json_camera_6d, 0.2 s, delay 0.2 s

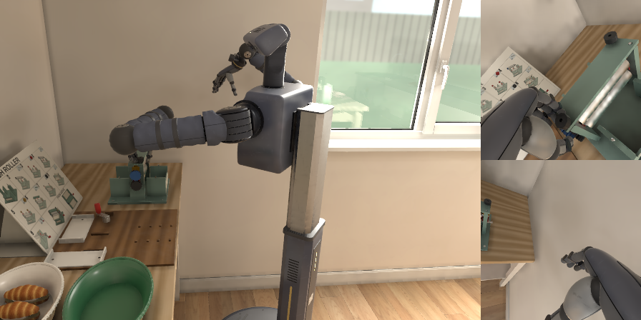R -75 -325 1792, -4 94 35, -86 -20 46, 96, tips 15 -12 123, 21 106 124, 4 106 125, -13 107 122, -28 104 102. L -397 -5 1524, -5 94 34, 97 12 -19, 32, tips 14 -25 124, 20 -75 126, 4 -70 126, -12 -70 122, -28 -72 110. Base. Camera 731, 4 -94 -34
{"right": {"position": [-0.075, -0.325, 1.792], "rotation": [-0.501, 0.283, -0.818, -0.865, -0.203, 0.459], "gripper": 0.096, "thumb": [0.015, -0.012, 0.123], "index": [0.021, 0.106, 0.124], "middle": [0.004, 0.106, 0.125], "ring": [-0.013, 0.107, 0.122], "little": [-0.028, 0.104, 0.102]}, "left": {"position": [-0.397, -0.005, 1.524], "rotation": [0.217, -0.326, 0.920, 0.975, 0.117, -0.189], "gripper": 0.032, "thumb": [0.014, -0.025, 0.124], "index": [0.020, -0.075, 0.126], "middle": [0.004, -0.070, 0.126], "ring": [-0.012, -0.070, 0.122], "little": [-0.028, -0.072, 0.110]}, "base": [0.000, 0.000, 0.000]}

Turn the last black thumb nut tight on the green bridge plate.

{"right": {"position": [-0.073, -0.325, 1.795], "rotation": [-0.501, 0.281, -0.819, -0.865, -0.203, 0.459], "gripper": 0.096, "thumb": [0.015, -0.012, 0.123], "index": [0.021, 0.106, 0.124], "middle": [0.004, 0.106, 0.125], "ring": [-0.013, 0.107, 0.122], "little": [-0.028, 0.104, 0.102]}, "left": {"position": [-0.413, -0.014, 1.547], "rotation": [0.225, -0.323, 0.919, 0.974, 0.115, -0.197], "gripper": 0.029, "thumb": [0.015, -0.025, 0.125], "index": [0.021, -0.068, 0.125], "middle": [0.004, -0.069, 0.125], "ring": [-0.012, -0.069, 0.122], "little": [-0.028, -0.072, 0.110]}, "base": [0.000, 0.000, -0.001]}
